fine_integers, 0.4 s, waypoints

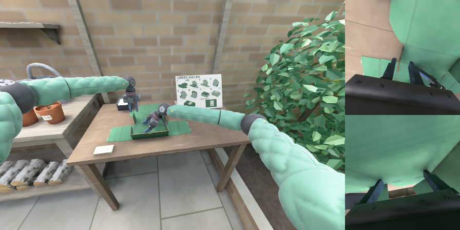R 819 88 818, 0 72 -69, -100 0 0, 107. L 941 158 897, -10 0 -99, 0 -100 0, 34. Base. Head -9 34. Camera 148 -13 1381, 81 -12 -57, -15 -99 0
81866,8816,81805,-17445,17497,7409,10688,94120,15752,89694,-31365,54,1575,3354,0,0,0,-1492,5991

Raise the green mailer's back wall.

81891,8858,79993,-17594,17628,7232,10688,94321,15825,89501,-31360,27,1586,3354,4,1,1,-1477,5996
